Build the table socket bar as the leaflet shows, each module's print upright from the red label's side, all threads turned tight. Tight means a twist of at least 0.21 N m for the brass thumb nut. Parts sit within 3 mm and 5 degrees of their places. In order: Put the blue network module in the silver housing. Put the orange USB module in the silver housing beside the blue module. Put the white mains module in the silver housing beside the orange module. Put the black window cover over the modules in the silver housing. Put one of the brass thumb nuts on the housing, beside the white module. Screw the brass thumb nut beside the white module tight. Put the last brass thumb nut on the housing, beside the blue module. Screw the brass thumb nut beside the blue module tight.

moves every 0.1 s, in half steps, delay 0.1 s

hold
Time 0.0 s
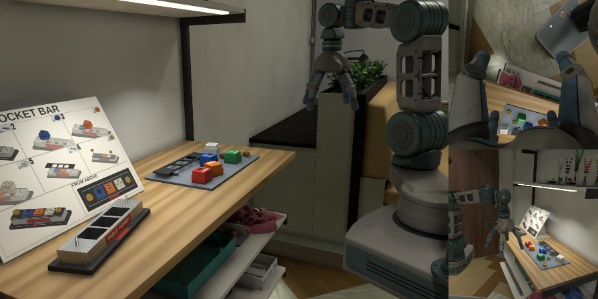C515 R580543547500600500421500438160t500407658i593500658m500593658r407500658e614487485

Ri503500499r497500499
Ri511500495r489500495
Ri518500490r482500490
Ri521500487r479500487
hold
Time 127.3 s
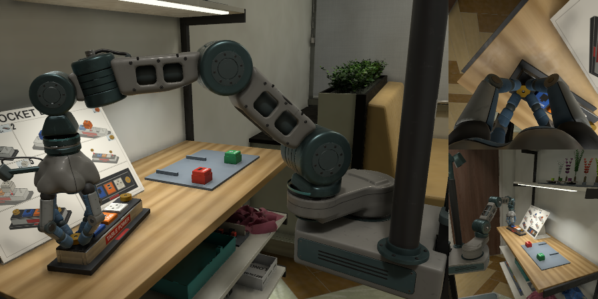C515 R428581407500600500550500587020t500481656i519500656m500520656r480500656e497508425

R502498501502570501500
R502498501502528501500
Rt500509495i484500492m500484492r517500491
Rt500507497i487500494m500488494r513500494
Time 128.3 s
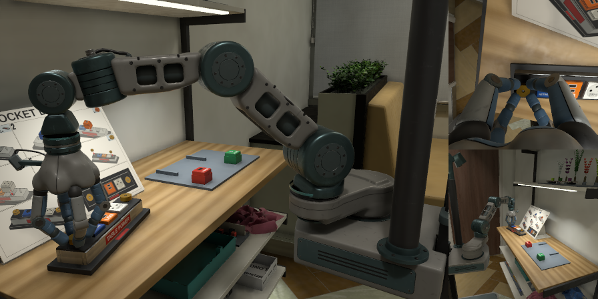C515 R428580407499600500581500558024t500479656i521500656m500522656r477500657e498508424

R500498500500406500500t500498500i502500500m500502500r498500500
R500500500500386500500t500497501i503500501m500502501r497500501
R500500500500382500500t500497501m500503501r497500501
R501500498501380498500t500497501i503500501
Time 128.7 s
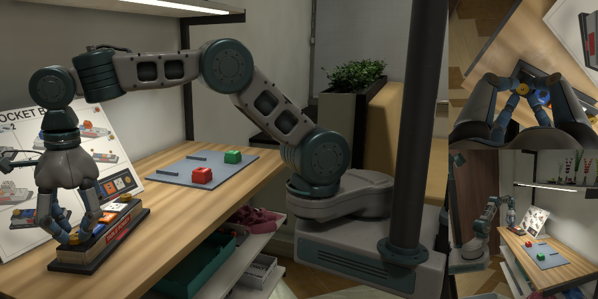C515 R428579407499600500538500592029t500476657i524500656m500524656r476500657e498507426

R500500500501380498500
R500500500500382500500r499500500
R502500501500382500500
R502500501500380500500e498498506
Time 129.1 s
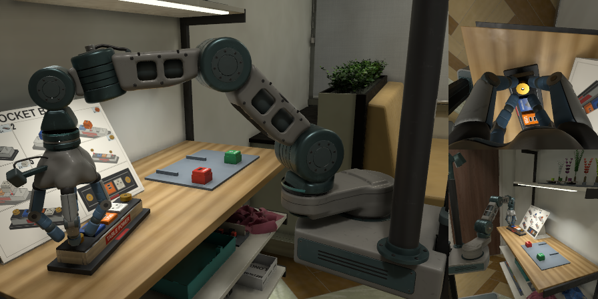C515 R428579407499600500454499589034t500473657i526500657m500526657r474500658e497506428

R500498500500380500500
R500498500500380500500
R499500502501382498500
R500500500501382498500
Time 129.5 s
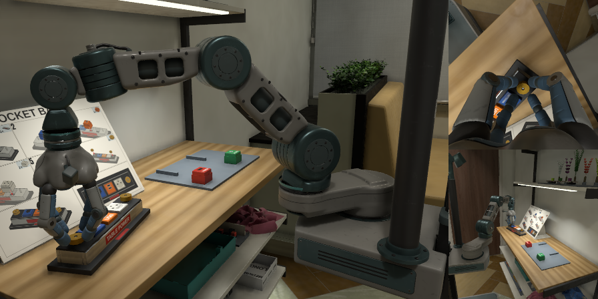C515 R428578407499600500402499521034t500473657i527500657m500526657r473500658e496506430

R501500498500380500500
R502500501500380500500
R500500503500382500500
R500500500501382498500
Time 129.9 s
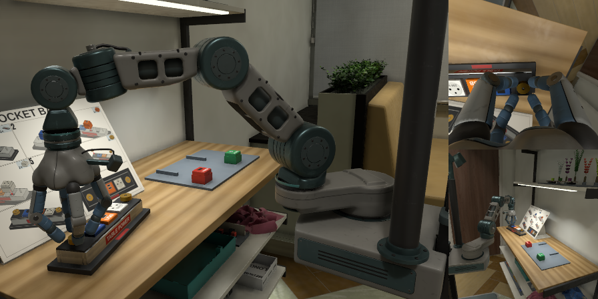C515 R428579407499600500421499439034t500473657i527500657m500526657r473500658e495506433

R500500500501382498500
R500500500500380500500
R500500500500380500500
R500498500500382500500
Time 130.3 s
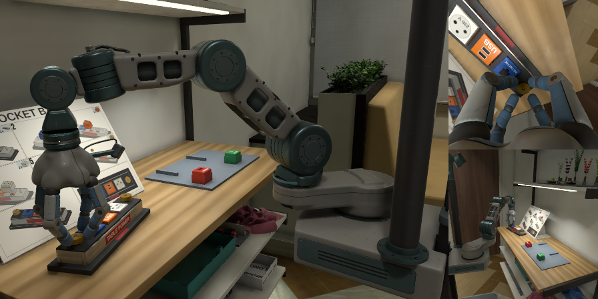C515 R428579407500600500496500400034t500473657i527500657m500526657r473500658e494507435

R500498500500382500500
R500500500500380500500
R500500500500380500500
R500500500500380500500
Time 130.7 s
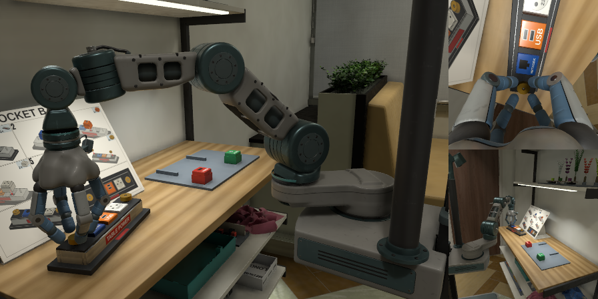C515 R428578407500600500574500433034t500473657i527500657m500526657r473500658e493509437

R502500501500390500500
R500500500500430500500
R500500500500474500500
hold
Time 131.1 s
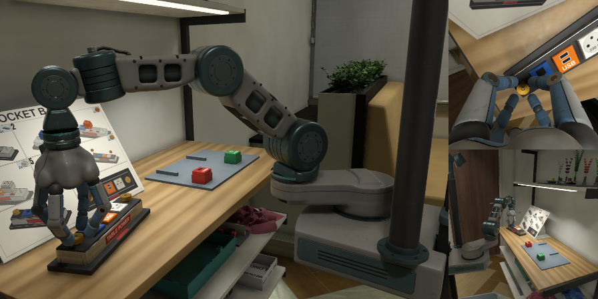C515 R428579407500600500600500500034t500473657i527500657m500526657r473500658e493510438

hold
R500508500t500505500i495500500m500496500r505500500
R500514500500500500500
R500512500t500505500m500496500r505500500
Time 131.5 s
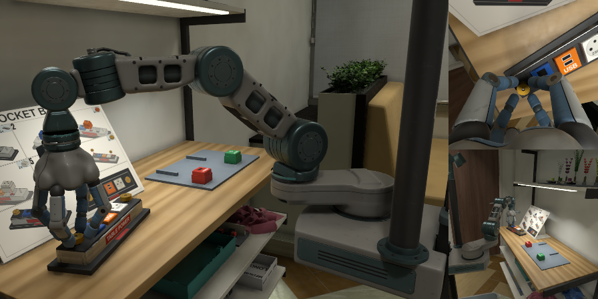C515 R428580407500600500600500501031t500475658i525500657m500525657r475500658e493510438

R500504503500508500500t500504500i495500500m500496500r505500500
R502500501499546502500t500502499i497500499m500498499r503500499
R500500500499588502500t500508496i488500494m500488494r513500494
R500500500500610500500t500513493i480500489m500480489r521500488
